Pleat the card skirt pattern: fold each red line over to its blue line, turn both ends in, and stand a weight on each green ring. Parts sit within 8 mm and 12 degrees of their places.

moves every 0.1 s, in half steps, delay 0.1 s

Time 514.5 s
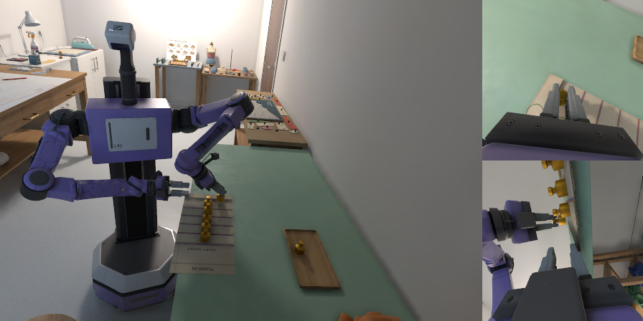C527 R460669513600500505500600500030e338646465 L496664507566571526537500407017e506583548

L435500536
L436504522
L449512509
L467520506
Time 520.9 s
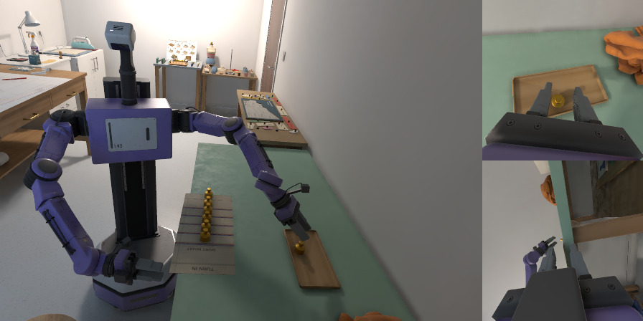C527 R456677409600500491500600500030e347634462 L569657440567571478468500405042e502605530

L499554501
L499548501
L500534500
L500520500
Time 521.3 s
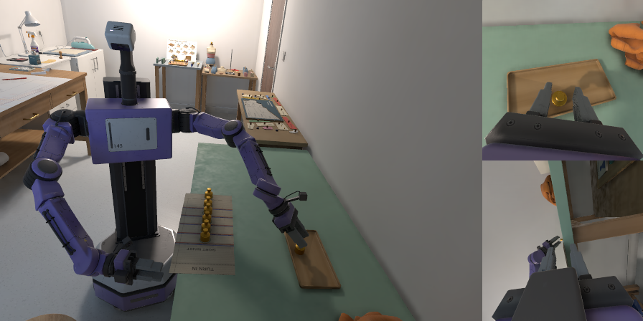C527 R456677409600500491500600500030e347634462 L568665440567571478468500405042e502608529

hold
hold
hold
L500500500500500500460
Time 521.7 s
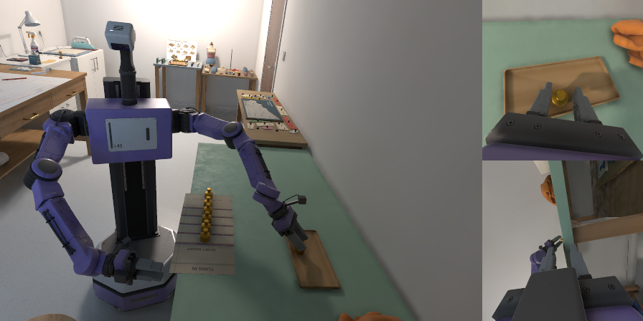C527 R456677409600500491500600500030e347634462 L568667440567571478468500405042e502610529

L500500500500500500460
L499500501500500500464
hold
L499494501
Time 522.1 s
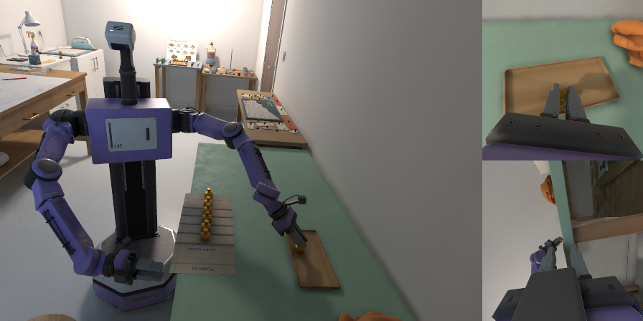C527 R456677409600500491500600500030e347634462 L568667440567571478468500405016e502610529

L500482500
L497460500
L489432500
L465422500
